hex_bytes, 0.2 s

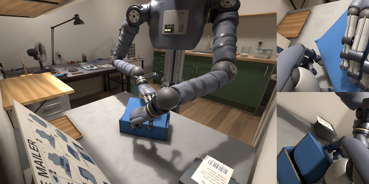R 75 341 589, 14 94 -32, 37 -35 -86, 96, tips 17 -8 124, 21 103 125, 4 104 125, -12 101 122, -28 100 104. L 16 370 499, 9 95 30, 96 0 -29, 33, tips 16 -14 124, 15 -81 125, 6 -44 74, -9 -40 66, -21 -38 59. Base. Camera 440, 0 39 92, 100 0 0

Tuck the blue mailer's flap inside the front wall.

7DB7E27D372B79F8A61BB7EF82C7FE7FF7CB8067F77CD8018017DC8007FF7E7808800800800800800800A9D800800800800800800800800800800800800800800800800800800
